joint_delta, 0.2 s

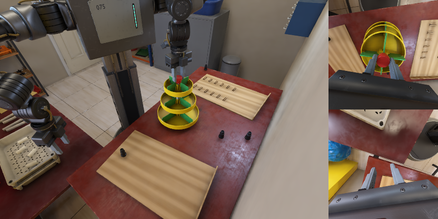R joints 93 63 -119 121 -67 -12 -88, 384 -405 140, 0 0 -100, -81 59 0, 40. L joints 108 22 -109 134 -70 4 23, 380 155 264, 0 0 -100, -4 100 0, 34. Torso joints 791. Base. Camera 938 -217 679, -65 34 -68, 50 87 -5

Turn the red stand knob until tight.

R499500500499501499499500 L500502497502505495219490 T501 B500500500
